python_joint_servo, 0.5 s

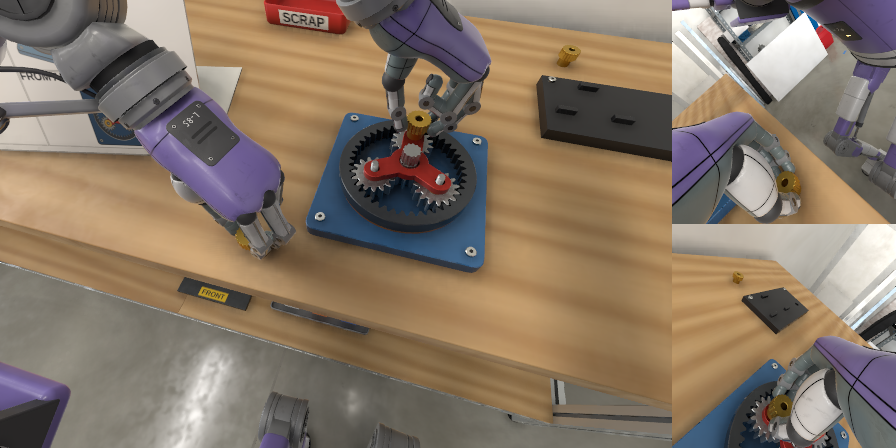R joints 152 2 -108 94 103 -107 159, 474 1 67, 0 0 -100, 26 -97 0, 19, tips 13 29 124, 23 63 125, 6 63 125, -10 43 55. L joints 144 75 -107 139 121 -60 -49, 310 145 23, 0 0 -100, 26 97 0, 20, tips 15 -28 124, 23 -63 125, 6 -63 125, -10 -43 56. Torso joints 278. Base. Head 15 60. Camera 188 18 303, 49 13 -86, 26 -96 0
right.servo_j([2.646, 0.041, -1.885, 1.647, 1.793, -1.874, 2.776])
right.gripper.move(0.019)
right.move_thumb(0.013, 0.029, 0.124)
right.move_index(0.023, 0.063, 0.125)
right.move_middle(0.006, 0.063, 0.125)
right.move_ring(-0.010, 0.043, 0.055)
left.servo_j([2.514, 1.304, -1.869, 2.428, 2.112, -1.054, -0.863])
left.gripper.move(0.020)
left.move_thumb(0.015, -0.028, 0.124)
left.move_index(0.023, -0.063, 0.125)
left.move_middle(0.006, -0.063, 0.125)
left.move_ring(-0.010, -0.043, 0.056)
torso.move(0.278)
base.move(0.000, 0.000, 0.000)
head.move(0.267, 1.043)

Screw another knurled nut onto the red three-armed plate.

right.servo_j([2.697, 0.029, -1.933, 1.662, 1.818, -1.818, 2.737])
right.gripper.move(0.024)
right.move_thumb(0.013, 0.026, 0.124)
right.move_index(0.024, 0.065, 0.125)
right.move_middle(0.006, 0.066, 0.125)
left.servo_j([2.517, 1.305, -1.867, 2.429, 2.114, -1.055, -0.862])
left.gripper.move(0.005)
left.move_thumb(0.015, -0.040, 0.121)
left.move_index(0.022, -0.057, 0.124)
left.move_middle(0.006, -0.057, 0.123)
